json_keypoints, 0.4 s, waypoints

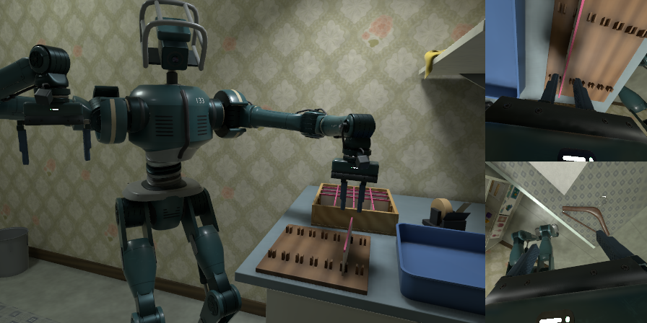R 307 -370 1049, 0 0 -100, 0 -100 0, 110. L 587 281 915, -2 -1 -100, -80 -61 2, 30. Base. Camera 1161 -403 1180, -84 51 -18, 52 86 2
{"right": {"points": [307.1, -369.7, 1168.5, 307.1, -304.8, 1048.5, 307.1, -434.8, 1048.5]}, "left": {"points": [589.4, 281.8, 1035.5, 567.5, 266.0, 915.9, 607.1, 296.2, 915.0]}, "base": [0.0, 0.0, 0.000]}

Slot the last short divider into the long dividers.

{"left": {"points": [587.7, 280.7, 966.0, 567.3, 265.8, 846.1, 606.9, 295.9, 846.0]}, "base": [-0.1, 0.1, 0.000]}
